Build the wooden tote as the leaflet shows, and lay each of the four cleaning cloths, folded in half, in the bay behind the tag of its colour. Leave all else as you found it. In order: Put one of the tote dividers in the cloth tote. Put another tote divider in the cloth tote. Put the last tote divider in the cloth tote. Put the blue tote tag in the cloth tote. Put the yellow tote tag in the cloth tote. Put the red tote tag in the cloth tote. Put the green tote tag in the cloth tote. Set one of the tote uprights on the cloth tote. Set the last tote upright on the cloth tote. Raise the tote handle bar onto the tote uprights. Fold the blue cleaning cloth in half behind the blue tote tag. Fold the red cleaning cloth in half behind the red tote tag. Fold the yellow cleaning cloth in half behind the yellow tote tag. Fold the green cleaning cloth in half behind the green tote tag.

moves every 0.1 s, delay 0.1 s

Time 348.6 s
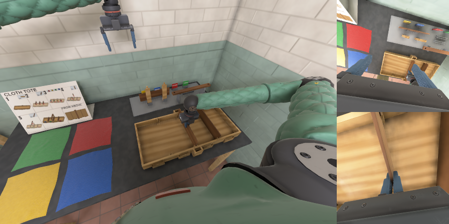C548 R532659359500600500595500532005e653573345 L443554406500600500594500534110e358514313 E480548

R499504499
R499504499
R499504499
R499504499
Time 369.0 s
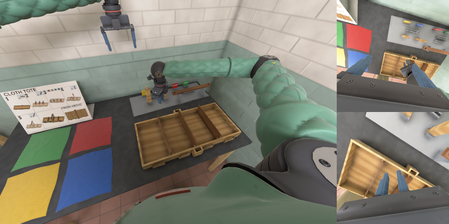C548 R489627389500600500542500591022e614564375 L444553406500600500594500534110e359513313 E480548

R496489529501484500500e487493506
R496489530501483500500
R496489530500483500500
R496489530500483500500
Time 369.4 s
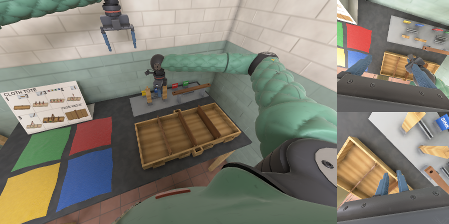C549 R487623403500600500517500599022e611561376 L444554406500600500594500534110e359514313 E480548

R495490532501484500500
R494492533501485500500
R493494537501488500500e477499509
R492495541500490500500e474497510
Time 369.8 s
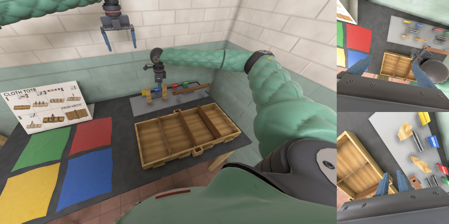C549 R486621416500600500497500600022e608560378 L444554406500600500594500534110e359514312 E480548

R491497543501492500500
R491498544501492500500
R491498544501492500500
R491498544501492500500
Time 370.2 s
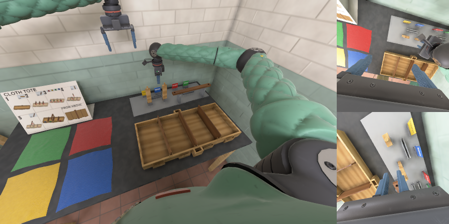C549 R483620434500600500485500599022e599558381 L444554406500600500594500534110e359514312 E480548

R491498544501492500500e464501510
R491498544501492500500
R491498543501492500500
R491501541501492500500
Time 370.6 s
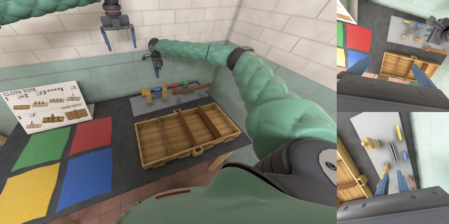C549 R479620453500600500474500596022e589558384 L444553405500600500594500534110e359513312 E480548

R493509534501494500500
R495518525501495500500
R497529515e471517503
R498536507e477519501
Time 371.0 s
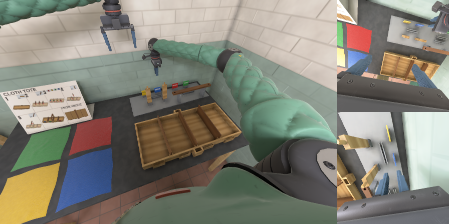C549 R477625466500600499465500594022e578560386 L444553405500600500594500534110e359513312 E480548

R499542500e479524501
R500544499e480527500
R500545498e479527500
R499544498
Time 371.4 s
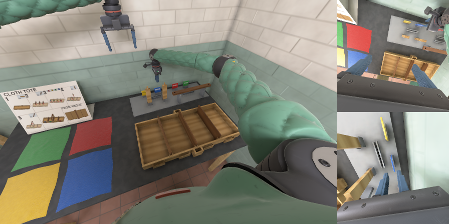C549 R477644468500600500465500594022e574567386 L444554405500600500594500534110e359513312 E480548

R499538498
R499533498
R500522499
R500514498
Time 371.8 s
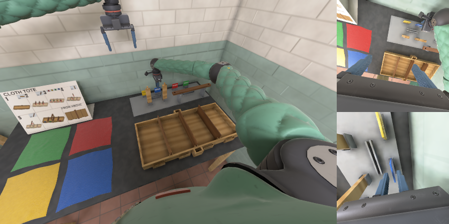C549 R477659467500600500465500594022e572576385 L444554405500600500594500534110e359513312 E480548

R500505498
hold
hold
R499498499
hold
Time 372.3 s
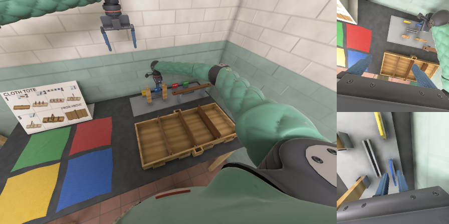C549 R477662467500600500465500594022e571578384 L444554405500600500594500534110e359513312 E480548

R498499499
R497499499500500499478
hold
hold
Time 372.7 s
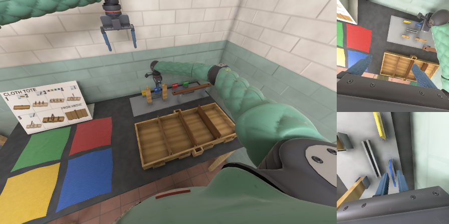C549 R476663468500600500465500594022e570578385 L444554405500600500594500534110e359513312 E480548

hold
hold
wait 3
R499497498
hold
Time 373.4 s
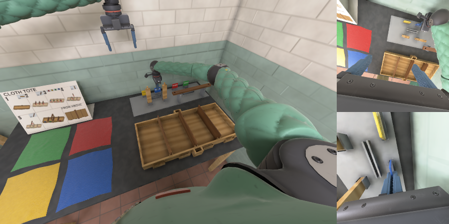C549 R476662468500600500465500594004e570578385 L444554405500600500594500534110e359513312 E480548

hold
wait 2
R500495499e485499501 L499495498e504502506
R500489499e485493501 L499489498e504496506
R500480499e485488500 L499482498e504489506
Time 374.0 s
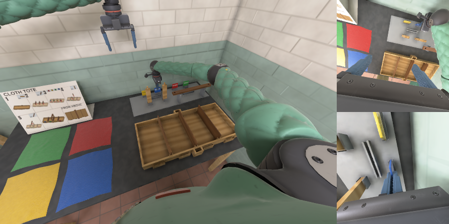C549 R476662467500600500465500594004e570578385 L444554405500600500594500534110e359513312 E480548

R500475498e486485500 L500476497e505484506
R500470498e487482500 L500470497e506482506
R500473498e486484500 L500473498e506484506
R499475499e485485500 L499476499e505485507
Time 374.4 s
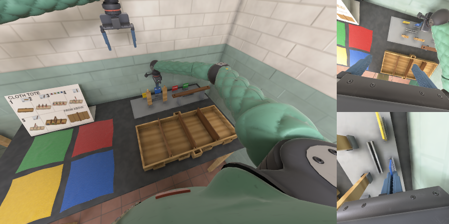C549 R476660467500600500465500594004e570575385 L444552405500600500594500534110e359511312 E480548

R499478499e484485500 L499478499e505485507
R499479499e484485500 L499479499e504485506
R500477498e485484500 L499478498e504484506
R500475498e485483500 L499476497e504483506
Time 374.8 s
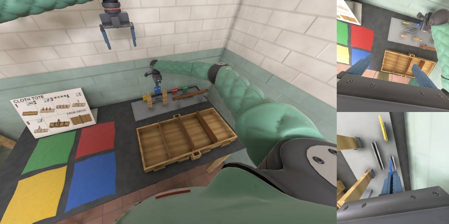C549 R476661467500600500465500594004e570577385 L444552405500600500594500534110e359512312 E480548

R500475498e485483500 L499475497e505484506
R499477498e484485500 L500477498e505485507
R499476498e484485500 L500477498e505485507
R499475499e484483500 L500476499e505483507
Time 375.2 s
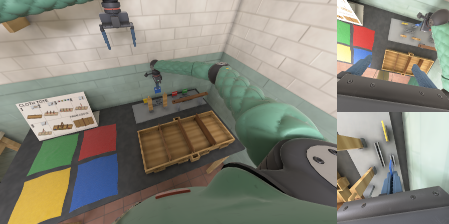C549 R476660467500600500465500594004e570577385 L444552405500600500594500534110e359513312 E480548

R500476499e484483500 L499476498e505483506
R500479498e483485500 L499480498e504485506
R500485498e483489500 L499486498e504490507
R499492498 L499492498
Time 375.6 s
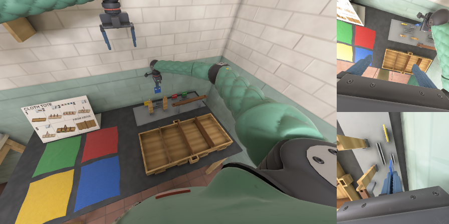C549 R476661467500600500465500594004e570577384 L444552405500600500594500534110e359513311 E480548

hold
hold
hold
hold
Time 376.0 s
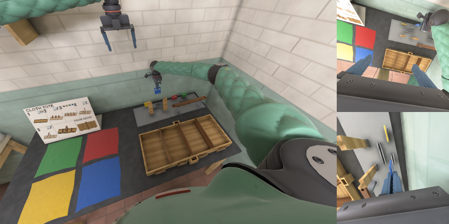C549 R476662467500600500465500594004e570577384 L444553405500600500594500534110e359513312 E480548

R501493494 L500498497
R501489490
R502482484
R503478478
